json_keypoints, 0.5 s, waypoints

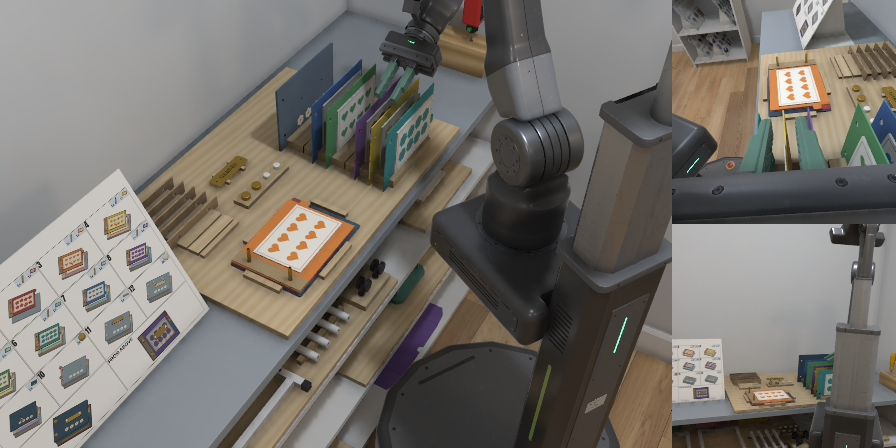R 372 102 1005, -42 79 -45, 88 47 0, 22. Base. Camera -764 841 1961, 63 -35 -69, -49 -87 -1
{"arm": {"points": [422.4, 7.4, 1059.5, 353.1, 91.8, 1005.5, 390.0, 111.6, 1005.3]}, "base": [0.0, 0.0, 0.000]}

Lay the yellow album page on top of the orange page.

{"arm": {"points": [427.1, 2.2, 1054.7, 356.0, 85.5, 1001.3, 392.4, 106.1, 1001.4]}, "base": [0.0, 0.1, 0.000]}
